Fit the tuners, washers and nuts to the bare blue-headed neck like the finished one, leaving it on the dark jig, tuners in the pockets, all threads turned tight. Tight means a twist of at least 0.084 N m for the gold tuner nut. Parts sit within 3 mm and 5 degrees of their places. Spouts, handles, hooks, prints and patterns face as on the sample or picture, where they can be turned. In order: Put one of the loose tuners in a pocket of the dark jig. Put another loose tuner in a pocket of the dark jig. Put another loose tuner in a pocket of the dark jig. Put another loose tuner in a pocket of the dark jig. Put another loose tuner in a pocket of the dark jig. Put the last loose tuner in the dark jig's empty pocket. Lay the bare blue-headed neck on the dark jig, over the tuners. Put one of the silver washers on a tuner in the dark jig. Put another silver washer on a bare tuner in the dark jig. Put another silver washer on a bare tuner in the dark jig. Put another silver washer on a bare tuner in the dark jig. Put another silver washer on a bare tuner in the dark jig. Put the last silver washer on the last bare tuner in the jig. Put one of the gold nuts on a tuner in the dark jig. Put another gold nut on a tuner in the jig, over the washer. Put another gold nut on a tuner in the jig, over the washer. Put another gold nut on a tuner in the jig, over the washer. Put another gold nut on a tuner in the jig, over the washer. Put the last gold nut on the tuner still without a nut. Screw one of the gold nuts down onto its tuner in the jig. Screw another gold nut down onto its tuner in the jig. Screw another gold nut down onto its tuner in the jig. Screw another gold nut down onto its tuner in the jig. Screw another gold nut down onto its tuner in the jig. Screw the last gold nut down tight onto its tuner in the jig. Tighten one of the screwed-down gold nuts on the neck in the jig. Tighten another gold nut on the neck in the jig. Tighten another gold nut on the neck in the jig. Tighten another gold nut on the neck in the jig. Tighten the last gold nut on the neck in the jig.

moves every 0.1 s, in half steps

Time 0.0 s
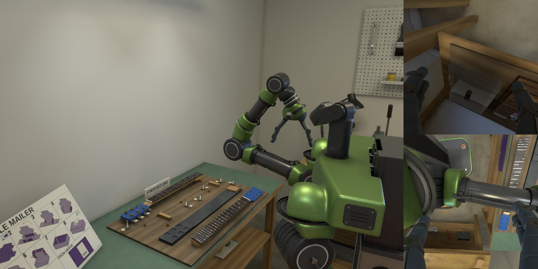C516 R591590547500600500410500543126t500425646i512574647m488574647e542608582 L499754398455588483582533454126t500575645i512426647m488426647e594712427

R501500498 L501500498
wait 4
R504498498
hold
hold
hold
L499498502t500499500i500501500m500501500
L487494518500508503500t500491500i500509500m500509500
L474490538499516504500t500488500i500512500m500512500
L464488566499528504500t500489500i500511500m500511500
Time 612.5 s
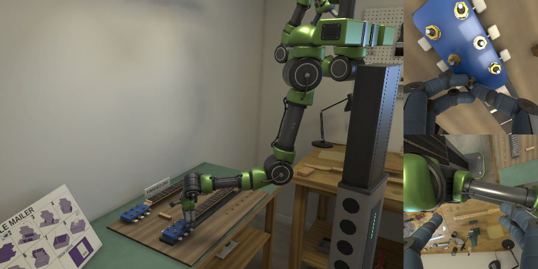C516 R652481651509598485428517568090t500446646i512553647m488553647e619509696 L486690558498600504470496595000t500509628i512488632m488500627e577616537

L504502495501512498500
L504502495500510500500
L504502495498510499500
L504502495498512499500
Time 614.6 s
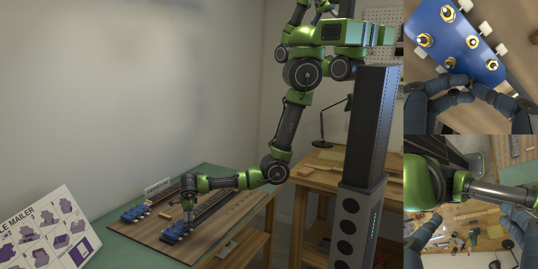C516 R652481651509598485428517568090t500446646i512553647m488553647e619509696 L486689558500600504486496599000t500509628i512488632m488499627e574616537

Lt500504500i500496500m500497500
Li500497500m500494500
Lt500503500i500499500
Lt500501500m500494501
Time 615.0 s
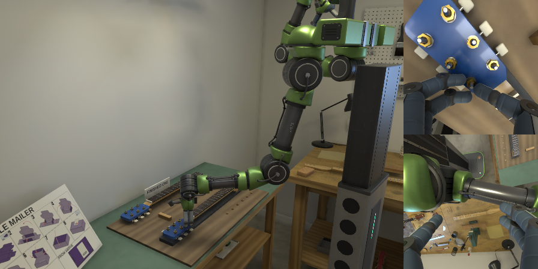C516 R652481651510598485428517568090t500446646i512553647m488553647e619509696 L486689558500600504486496599006t500513628i512485632m488494627e574616537

Li500501499m500494502
L501490498t500501501m500495503
L500478500500504500500i500501499m500496503
L497470498497522500500
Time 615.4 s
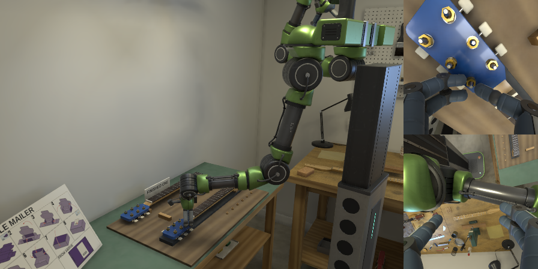C516 R652481651510598485428517568090t500446646i512553647m488553647e619509696 L486688558499600504486496599010t500514629i512486631m488489630e574616537

L492470497497548500500
L482478494497582500500i500501500m500499500
L472488492497608500500
L467496491495626506500
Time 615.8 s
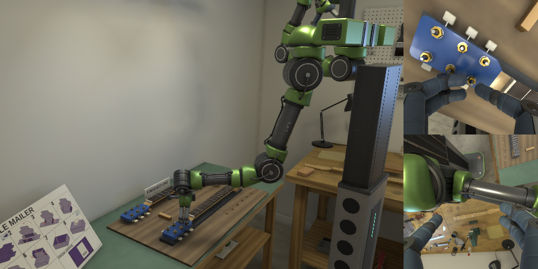C516 R652481651509598485428517568090t500446646i512553647m488553647e619509696 L484685557500600502522498598010t500514629i512486631m488487630e565613537

L465500490497632515500
L470502490493634522500
L472502492492634528500
L473502493487634528500
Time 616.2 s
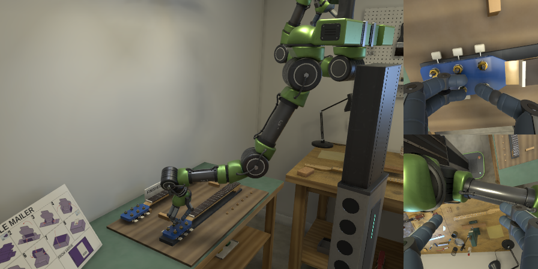C516 R651481651510598485428517568090t500446646i512553647m488553647e619509696 L478686556491600501580507559010t500514629i512487631m488487630e554609539

L472504492485634521500
L469508492482634507500
L466512492482630494500
L472518494484612481500
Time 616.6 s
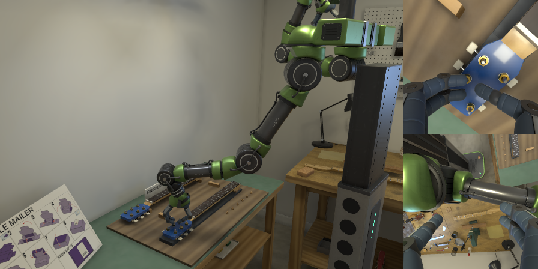C516 R652481651509598485428517568090t500446646i512553647m488553647e619509696 L473687554484599503598516491010t500514629i512487631m488487630e547606543

L481518496487588473500
L492514497491556476500
hold
L504500498498512493500
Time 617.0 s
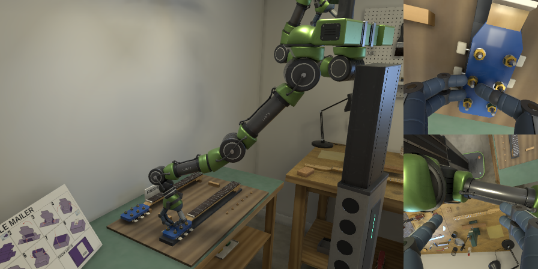C516 R651481651510598485428517568090t500446646i512553647m488553647e619509696 L470690554498600501588502453010t500514629i512487631m488487630e533596548

hold
hold
hold
Lt500497500i500504500m500503500
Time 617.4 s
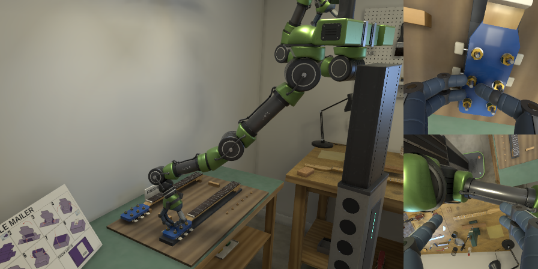C516 R652481651509598485428517568090t500446646i512553647m488553647e619509696 L471690554499600501587502451010t500514629i512487631m488487630e532595548

Lt500495500i500505500m500505500
Lt500495500i500506500
Lt500501500i500500499m500505500
Lm500505500
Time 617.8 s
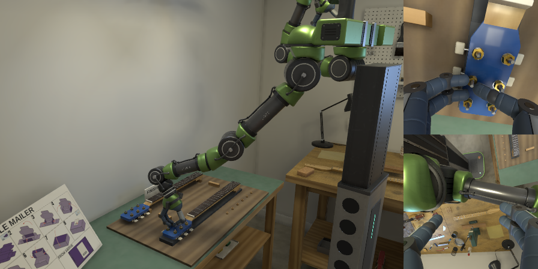C516 R651481651510598485428517568090t500446646i512553647m488553647e619509696 L470690554499600501587502451004t500512630i512489632m488492631e532595548

Lt500496498i500504498m500501499
Lt500494497
Lt500495498m500499499
Li500505498
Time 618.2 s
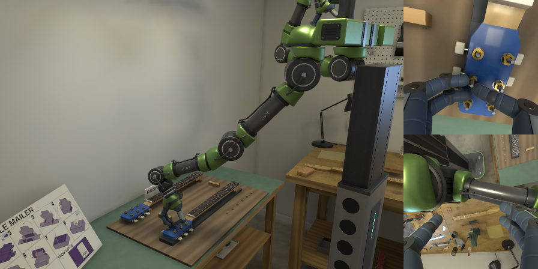C516 R652481651510598485428517568090t500446646i512553647m488553647e619509696 L470690554499600501587501452001t500510628i512489631m488493630e532595548

hold
Lt500497499i500506497m500501499
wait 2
Lt500496498i500507496m500502499
hold
Lt500495497i500508495
hold
Lt500494497i500509495m500502499
hold
Lt500493496i500510494
hold
Lt500492496i500511494m500502500
hold
Lt500491495i500512493m500502499
hold
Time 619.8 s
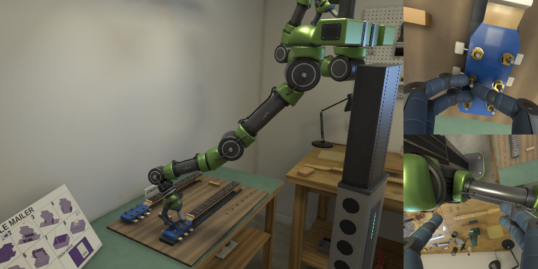C516 R652481651510598485428517568090t500446646i512553647m488553647e619509696 L471690554499600501587501452000t500509628i512489631m488499627e532595548

Lt500490494i500514492m500502498
hold
L503498500500506500500t500489493m500503498
L503498500500512500500t500488493i500515491
L503498500500520500500
L503498500500522500500t500489493m500502499
